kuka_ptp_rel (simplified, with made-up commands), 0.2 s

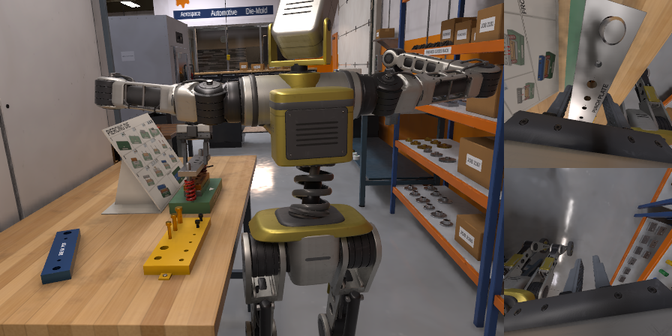R joints 123 85 -107 117 100 -104 12, 337 -384 1083, 0 0 -100, 34 -94 0, 18. L joints 107 68 -112 121 102 -93 41, 319 289 991, -25 4 -97, -17 -99 0, 56. Torso joints 447. Base. Camera -926 217 1283, 96 -9 -25, -10 -99 -4

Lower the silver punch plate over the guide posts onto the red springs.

R: PTP_REL {A1 -0.07, A2 -0.03, A3 -0.05, A4 0.00, A5 -0.05, A6 0.09, A7 0.01}
L: PTP_REL {A1 -1.44, A2 -0.10, A3 -1.00, A4 -0.22, A5 -1.58, A6 1.74, A7 -0.29}
L: GRIP(45.6)
